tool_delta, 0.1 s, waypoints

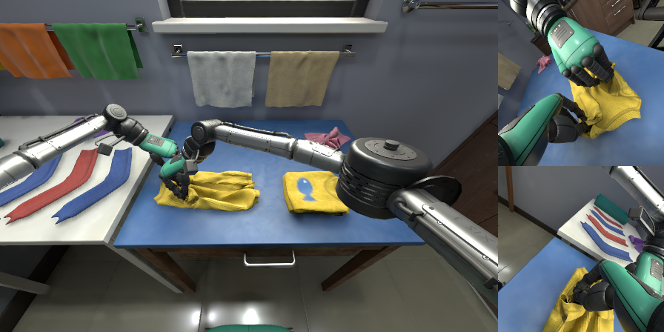R -198 427 310, -1 99 -11, -100 0 3, 0, tips 17 42 125, 22 51 126, 7 48 126, -12 44 120, -27 49 110. L -263 446 414, 0 100 -1, -100 0 -4, 0, tips 17 -47 124, 23 -62 126, 2 -49 125, -12 -48 122, -28 -50 109. Base. Head 0 33. Camera 1219, 0 71 70, 100 0 0

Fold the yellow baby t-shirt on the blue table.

R500501500500500500500t503533482i497481491m498491494r500502501l499502500 L499500500t503467480i497523491m503509495r500499500l500499500 B500499500 E499500
